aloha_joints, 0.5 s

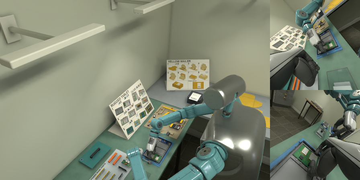R joints 62 8 -72 78 76 -60 -33, 436 95 9, -6 5 -100, -3 100 5, 13, tips 17 27 107, 17 66 108, 7 44 63. L joints 62 62 -65 110 87 -54 -25, 456 221 71, 1 1 -100, -43 90 0, 0, tips 21 -44 80, 18 -47 124, 6 -43 74. Torso joints 293. Base. Camera 14 922 1145, 46 -70 -55, -84 -54 -2
[1.074, 1.089, -1.137, 1.925, 1.513, -0.938, -0.443, 0.00, 0.021, -0.044, 0.080, 0.018, -0.047, 0.124, 0.006, -0.043, 0.074, 1.077, 0.145, -1.251, 1.370, 1.327, -1.045, -0.583, 0.14, 0.017, 0.027, 0.107, 0.017, 0.066, 0.108, 0.007, 0.044, 0.063, 0.293, 0.000, 0.000, 0.000]

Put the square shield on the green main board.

[1.074, 1.089, -1.137, 1.924, 1.514, -0.938, -0.444, 0.00, 0.021, -0.044, 0.081, 0.017, -0.048, 0.124, 0.006, -0.043, 0.074, 1.077, 0.145, -1.252, 1.369, 1.326, -1.045, -0.582, 0.24, 0.017, 0.021, 0.107, 0.018, 0.073, 0.108, 0.007, 0.044, 0.064, 0.293, 0.000, 0.000, 0.000]
